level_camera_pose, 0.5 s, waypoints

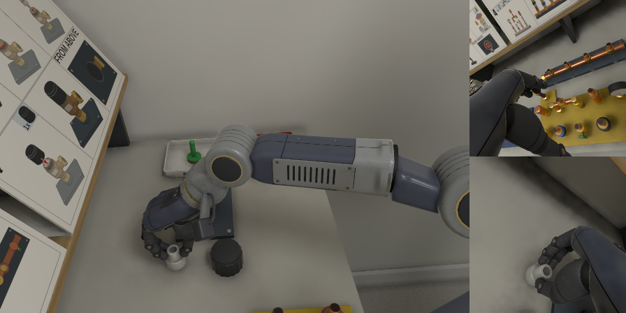R -136 552 406, 0 100 0, -99 0 11, 18, tips 15 30 124, 24 63 125, 7 63 125, -10 43 56, -22 42 51. L 128 328 107, 0 100 0, 94 0 35, 96, tips 15 12 123, 21 -106 124, 4 -106 125, -13 -107 122, -28 -104 102. Base. Camera 591, -4 65 76, 100 6 0
R466638352500600500401500511018t500500500i500500500m500500500r500500500l500500500 L532582277500600500594500535096t500500500i500500500m500500500r500500500l500500500 B500500500

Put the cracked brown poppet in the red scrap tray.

R466616352500600500401500511030t500494500i500506500m500506500r500497508l501498506
